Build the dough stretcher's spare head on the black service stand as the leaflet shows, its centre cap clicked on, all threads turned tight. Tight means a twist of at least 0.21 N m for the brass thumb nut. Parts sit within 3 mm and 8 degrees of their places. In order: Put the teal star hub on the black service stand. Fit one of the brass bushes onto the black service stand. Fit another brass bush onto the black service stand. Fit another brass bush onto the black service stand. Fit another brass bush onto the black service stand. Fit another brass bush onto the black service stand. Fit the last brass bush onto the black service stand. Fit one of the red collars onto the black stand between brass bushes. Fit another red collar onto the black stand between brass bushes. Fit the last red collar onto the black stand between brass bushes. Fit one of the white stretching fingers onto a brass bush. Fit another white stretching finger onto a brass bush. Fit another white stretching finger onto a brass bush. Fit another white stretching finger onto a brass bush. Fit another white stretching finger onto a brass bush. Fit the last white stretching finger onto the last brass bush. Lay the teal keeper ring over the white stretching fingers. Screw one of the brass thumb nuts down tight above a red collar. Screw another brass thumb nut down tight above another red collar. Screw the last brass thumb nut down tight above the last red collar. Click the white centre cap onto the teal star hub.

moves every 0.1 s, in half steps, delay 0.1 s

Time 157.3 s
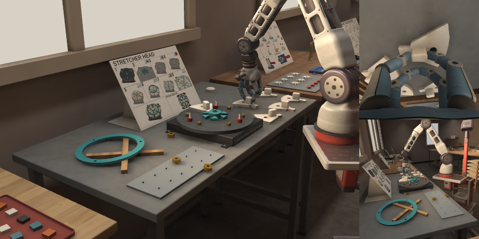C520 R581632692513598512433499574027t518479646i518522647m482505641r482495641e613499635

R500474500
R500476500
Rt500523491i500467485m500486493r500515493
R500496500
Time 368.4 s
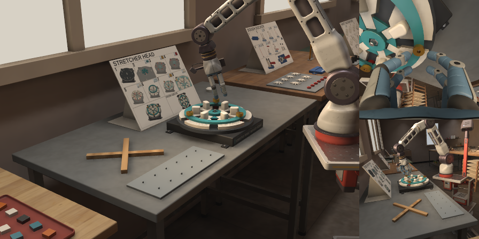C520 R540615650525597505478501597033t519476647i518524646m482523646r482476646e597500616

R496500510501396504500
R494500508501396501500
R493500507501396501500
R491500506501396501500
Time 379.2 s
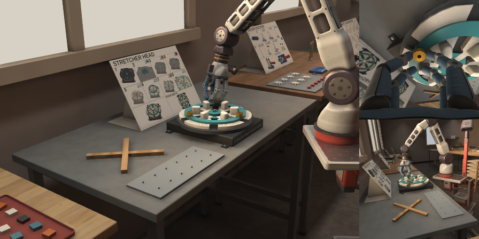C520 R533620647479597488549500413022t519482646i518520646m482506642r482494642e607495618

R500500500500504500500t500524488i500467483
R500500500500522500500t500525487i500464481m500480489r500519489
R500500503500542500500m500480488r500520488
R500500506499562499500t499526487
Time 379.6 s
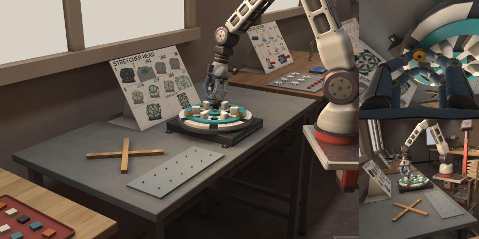C520 R533620647477597490538500408021t519483646i518519646m482505641r482495641e608495617

R499500507499576499500m500480488
R501500507500580500500t500526487
R501500507500580500500
R503500506499578499500
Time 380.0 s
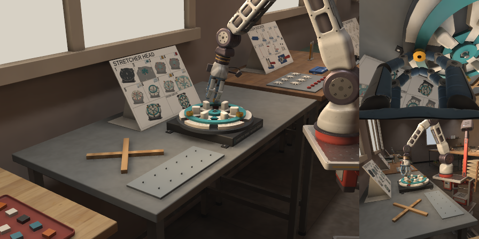C520 R533620649476597504484500401021t518483646i518519646m482505641r482495641e609494614

R503500506499578499500
R504500504500578500500
R504500504500578500500
R506500503500580500500
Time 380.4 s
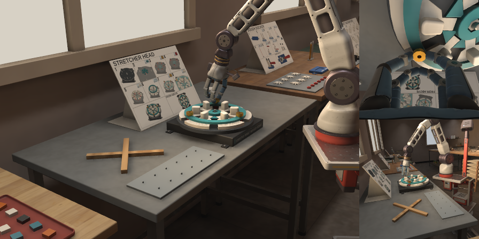C520 R534620651481597515438500422021t518483646i518519646m482505641r482495641e608493612

R506500503500584500500
R507500501500588500500
R508500500499598499500
R508502500497610500500
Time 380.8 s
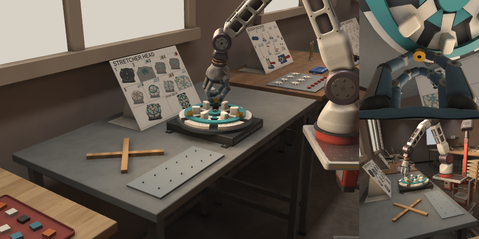C520 R536620653496597524402500481021t518483646i518519646m482505641r482495641e604495611

R509500497500614500500
R507500493500616500500
R506502492500616500500
R504500490500616500500
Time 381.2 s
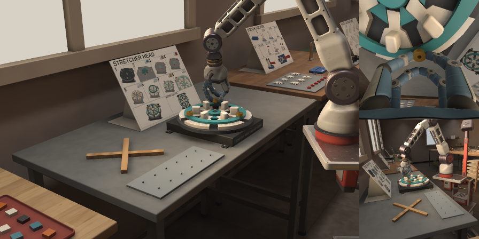C520 R539620652515597519422500562021t518483646i518519646m482505641r482495641e598498614

R503500489499618499500
R500500489497618500500
R497500489500616500500
R496500490500616500500
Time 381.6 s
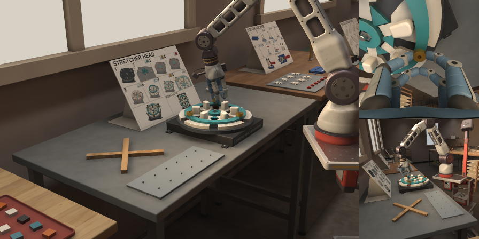C520 R541620649524597503487501599021t518483646i518519646m482505641r482495641e595501617

R493500490499616501500t500522490i499469485m500485492r500515492
R492500491497616500500t500519492i499473488m500489494r500511495
R492500494499594499500t500517493i499476490m500491496r500509496
R494500497500562500500t500516494i499478491m500493497r500507497
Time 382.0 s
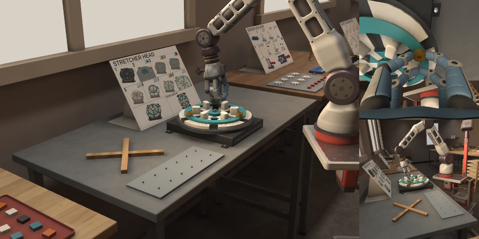C520 R539620646517597482573500568021t518482646i518519646m482505641r482494641e596501622

R496500499500532500500t501515494i499479492m500494497r500506497
Rt501514495i499480493m500495498r500505498
Ri499482493m500496498r500504498
Rt500513495i498482494r500503499
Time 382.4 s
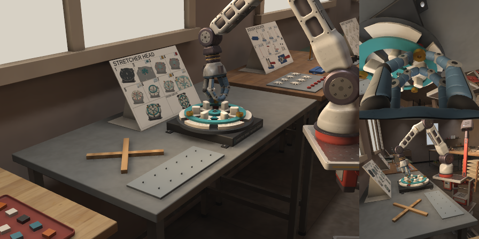C520 R539620645513597479586500552022t519482646i518520646m482506642r482494642e597501622

Rt500511496i499484495m500497499
Rt500505498i499493498m500499499r500501499
Rt500499500i500499500m500499500r500501500
Ri500500499m500501500r500499500
Rt500499500i500500499
Ri500501500m500501500r500499500
Rt500498500i500501500m500502500r500498500
Rt500495500i500505500m500507501r500493501
Rt500496500m500512503r500489503
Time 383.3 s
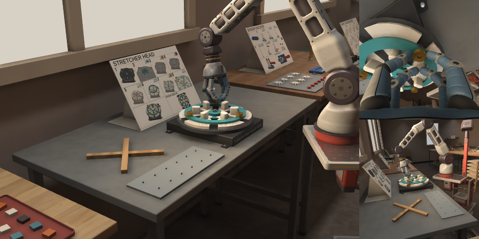C520 R538620645513597479586500552028t519479647i518523646m482509642r482491642e597501622

Rt500498500i500503500m500512503r500489503
Ri500500501m500509503r500491503
R501496501500486500500i500498501m500505502
R503490503500466500500i500498500m500503501r500497501
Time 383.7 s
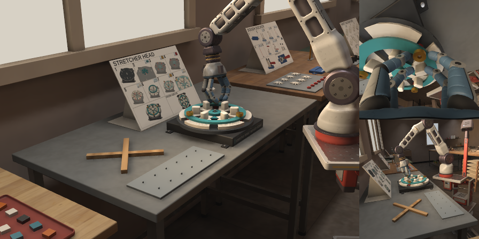C520 R539620645513597479585500553035t519476647i518526647m482521646r482479646e597501622

R506484506500436500500
R507482507500406500500r500498500
R507484510501390501500m500501500
R504488513501386501500
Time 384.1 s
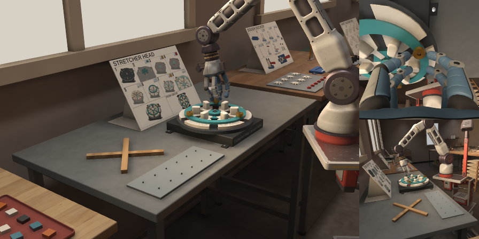C520 R540616647522597489544500590033t519476647i518524647m482523647r482477646e596500619

R501494513500386500500
R498498510501386499500
R496500510501386501500
R493500510501384501500
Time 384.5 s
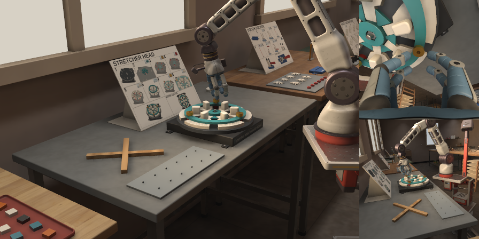C520 R540615650522597509459500591033t519476647i518524647m482524647r482476646e598498614

R493500510501384501500
R490500507501386501500
R489500503501388501500
R489500500501390501500
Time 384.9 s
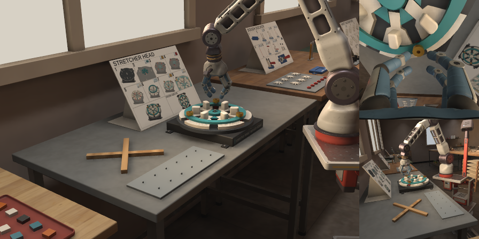C520 R537615653506597523404500527033t519476647i518524647m482524647r482476646e604495611

R489498500501396501500
R490498498501404499500
R492500497501412499500
R493500496501416501500
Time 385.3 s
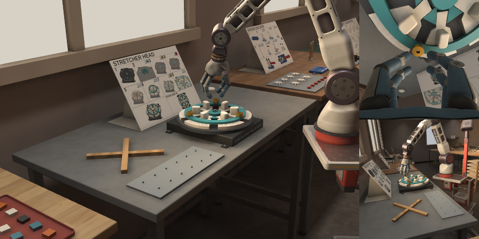C520 R534615652489597521412500453033t519476647i518524647m482524647r482476646e609493610

R494500494501418501500
R496500493500420500500
R496506493500422500500
R496508493500420500500
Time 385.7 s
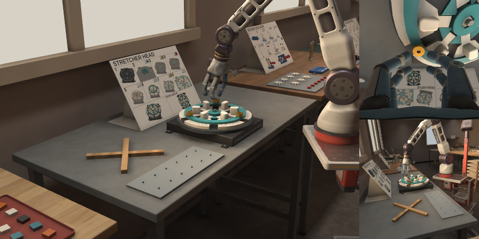C520 R533615650479597511455500411033t519476647i518524647m482524647r482476646e611492612

R499512493500418500500
R500512492501418501500
R502514490501416501500
R500512492500424500500
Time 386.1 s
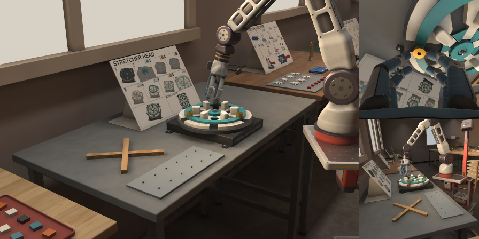C520 R533618648476597496514500401033t519476647i518524647m482524647r482476646e609494616

R501510496500444500500
R500508497500466500500t500504500i500497500m500497500r500503500
R501504499500486500500t500505500i500495500m500496500r500504500
Rt500505500i500495500m500496500r500504500
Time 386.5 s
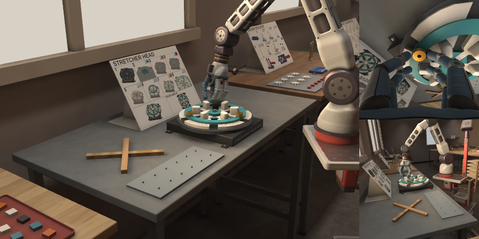C520 R533620647479597488549499413029t519478647i518523647m482522646r482477646e607495618

Rt500505500i500495500m500496500r500504500
Rt500501500i500500499m500496500r500504500
Rt500505498i500493498m500495499r500505499
Rt500514494i500479492m500483493r500517493
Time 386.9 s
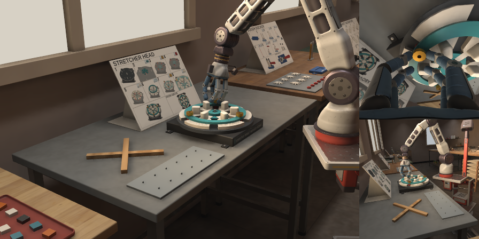C520 R533620647479597488549500413025t519480647i518522647m482517646r482482646e607495618

Rt500522490i500469486m500474487r500526487
R500500500500510500500t500526487i500463481m500472484r500528484
R500500503500530500500t500526487i500463480r500521488
R499500504500550500500t500528486i500462479m500478487r500522487
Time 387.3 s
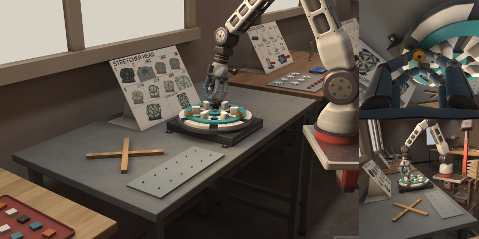C520 R533620647478597488546500411021t519482646i518519646m482505641r482494641e607495618

R499500507500568500500i500462479
R500500508499578499500
R501500507499580499500
R501500507500578500500
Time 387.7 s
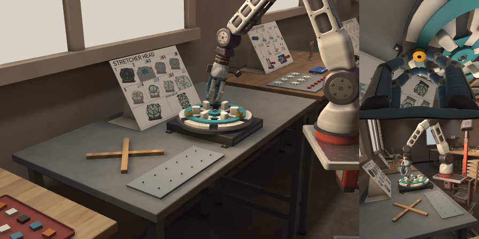C520 R533620649476597501493499400021t518483646i518519646m482505641r482495641e609494615

R503500506500574500500
R503500506499574499500
R504500504499576499500
R504500504500578500500
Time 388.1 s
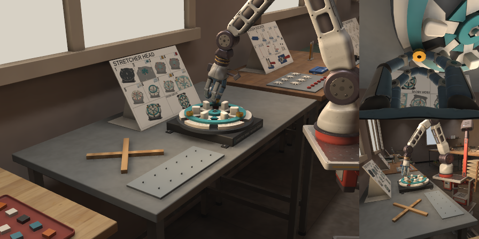C520 R533620651481597514440500420021t518482646i518519646m482505641r482495641e608494612

R506500503500582500500
R507500501499586499500
R507500501499590499500
R508500500500600500500
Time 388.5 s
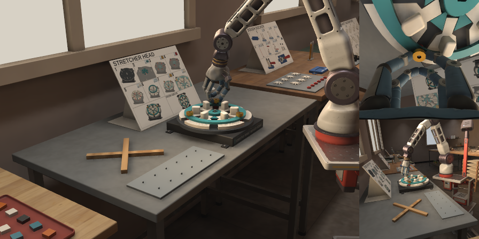C520 R536620653493597523405500470021t518482646i518519646m482505641r482495641e604495612

R510500499500610500500
R509500494499616499500
R507500493497616500500
R506500492499616501500
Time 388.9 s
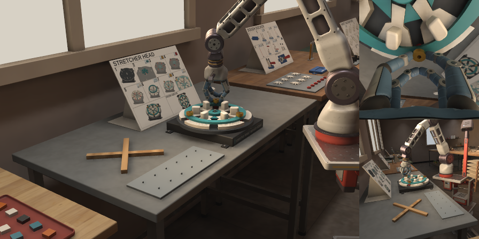C520 R539620652512597521413500550021t518482646i518519646m482505641r482495641e598498613

R504500490500616500500
R500500489499616499500
R499500487497616500500
R497500489499616501500
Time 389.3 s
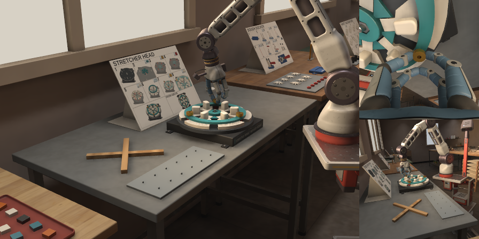C520 R541620649524597504482500598021t518482646i518519646m482505641r482495641e595501617

R494500489499616499500t500525488i500465482m500481489r500519490
R490500490497616500500t500522491i500470486m500486493r500514493
R490500493499612501500t500519493i499474489m500490496r500510496
R492498494499584501500t501517494i499477491m500492497r500508497
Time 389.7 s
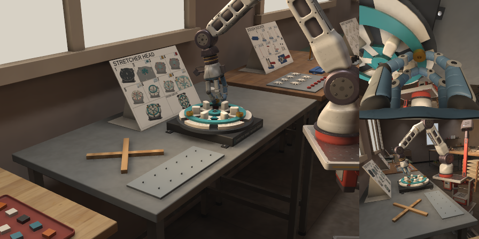C520 R540620646519597485564500577021t518482646i518519646m482505642r482494642e596501621

R494500497497550500500t501515494i499480492m500495498r500505498
R497500500499524499500t501513495i499483494m500498499r500503499
R499500501500508500500t500510496i499485495m500501500r500499500
R499500501t500509497i499488496m500502501r500498501
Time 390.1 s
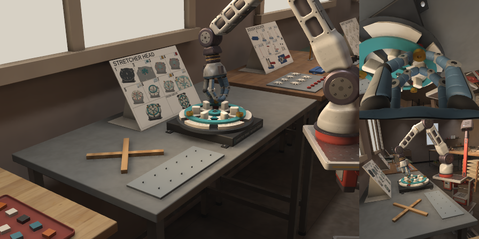C520 R539620645513597479586500552022t518482647i518520647m482506643r482493642e597501622

Rt500508497i499489496m500502501r500497501
Rt500506498i499492498r500498501
Rt500502500i500497500m500500499r500501500
Rt500499500i500499500m500499499
Ri500500499m500500499r500501500
Ri500500499m500501500r500499499
Rt500499500i500501500m500502501r500498500
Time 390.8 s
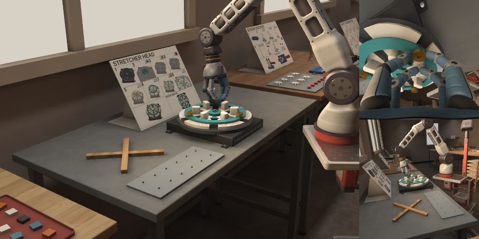C520 R539620646513597479586500551026t518480647i518522647m482508642r482492643e597501622

Rt500497500i500503500m500504501r500496500
Rt500495500i500506500m500510502r500491502
Rt500497500i500504500m500512503r500489503
Ri500501500m500510503r500490503
Ri500498500m500507502r500493502
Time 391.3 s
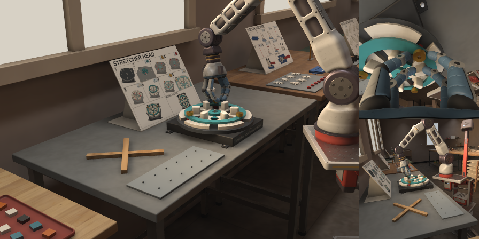C520 R539620646513597479586500551035t518475647i518526647m482518645r482482645e597501622

hold
R500500500500496500500t500501499
R501494501500480500500r500498500
R503488503500460500500m500501500
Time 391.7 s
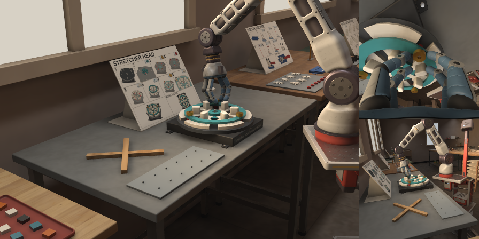C520 R539620646513597479584500554032t518476647i518524647m482523647r482477646e597501622

R504482504500432500500r500499500
R507482507500408500500
R507486510501398501500
R504490510501396501500
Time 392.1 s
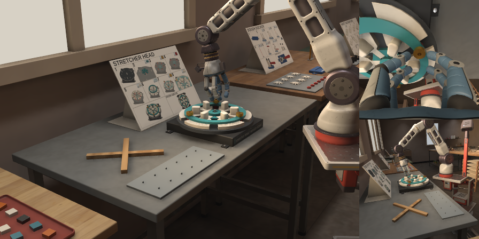C520 R540617647521597487551501586032t518476646i518524647m482524647r482476646e596501620

R501494510503396500500
R498498510503396500500
R497502511500396500500
R496500510500396500500
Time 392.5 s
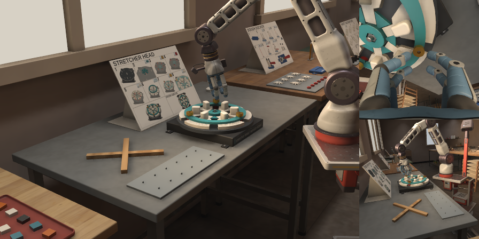C520 R540615650522597508465500594032t518476646i518524647m482524647r482476646e598499615

R494500508501396501500
R491500506501396501500
R489500506501396501500
R490498504501396501500
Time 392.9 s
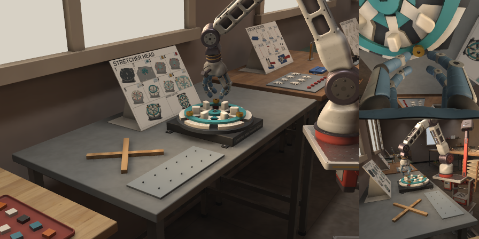C520 R538616652512597521413500549032t518476646i518524647m482524647r482476646e601496612

R490500501500396500500
R490500498501396499500
R492500497501404501500
R492498497501412501500
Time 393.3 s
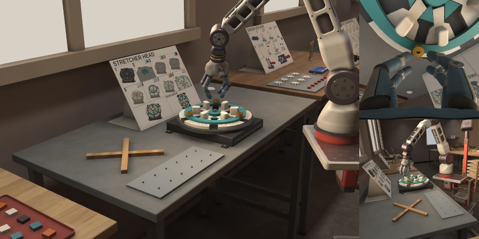C520 R535615652492597522407500464032t518476646i518524647m482524647r482476646e609493610

R493500496501418501500
R493500493500420500500
R494500494500422500500
R496504493501422501500
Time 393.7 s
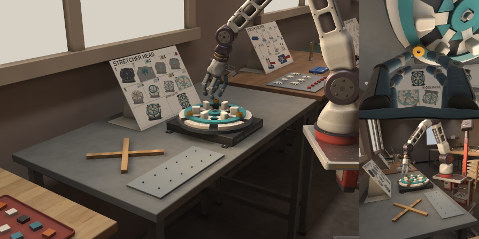C520 R533616651480597513445500417032t518476646i518524647m482524647r482476646e611492612

R499508493501422501500
R499512493500422500500
R499514493500418500500
R500514492501414501500
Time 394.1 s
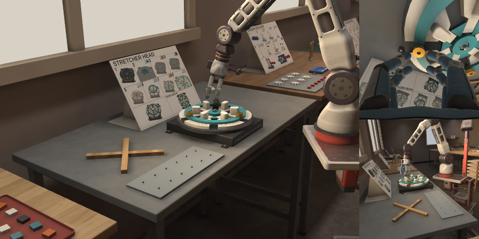C520 R533617649476597499501499400032t518476646i518524647m482524647r482476646e610494615

R501514493501428501500
R501512493501448499500i500499500
R501506496501470499500t500504500i500495500m500497500r500504500
R501502499500488500500i500495500m500495500r500505500
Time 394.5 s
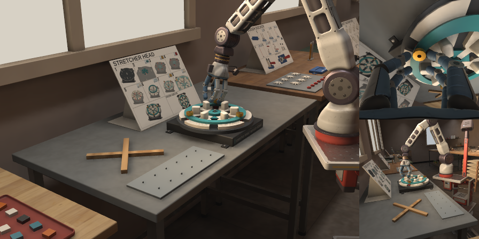C520 R533620647479597489546500411031t518477646i518524647m482523646r482476646e607495618

Rt500504500i500494500r500505500
Ri500499499m500496500r500505500
Rt500506498i500489496m500492497r500509497
Rt500516493i500475489m500479490r500521490
